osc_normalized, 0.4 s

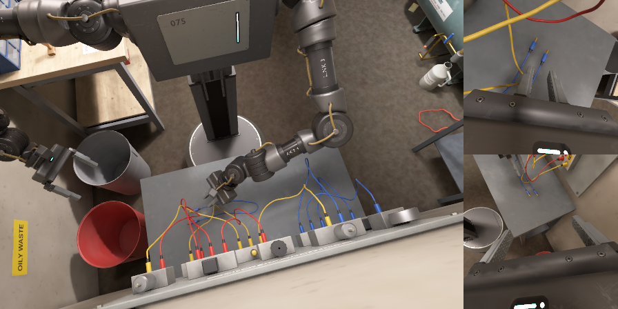R 343 -462 290, 45 58 -68, 89 -29 34, 110. L 452 -120 83, 21 -62 -75, -94 -33 2, 26. Base. Camera 649 -33 1078, -33 4 -94, 22 97 -4

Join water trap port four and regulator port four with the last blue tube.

[0.000, 0.000, 0.000, 0.000, 0.000, 0.000, -1.00, 0.012, -0.156, -0.148, 0.026, -0.003, -0.030, 0.52, 0.000, 0.000, 0.000]
